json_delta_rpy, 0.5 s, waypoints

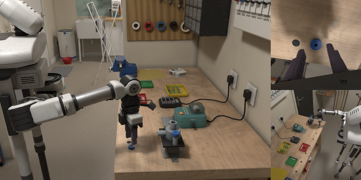R 569 -302 51, 0 0 -100, 24 -97 0, 42. Base. Camera 424 -1111 597, 18 91 -38, 98 -20 -1

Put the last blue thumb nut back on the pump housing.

{"arm": {"position": {"x": 0.0, "y": 0.0, "z": -34.1}, "rotation": {"roll": 0.0, "pitch": 0.0, "yaw": 12.5}}}
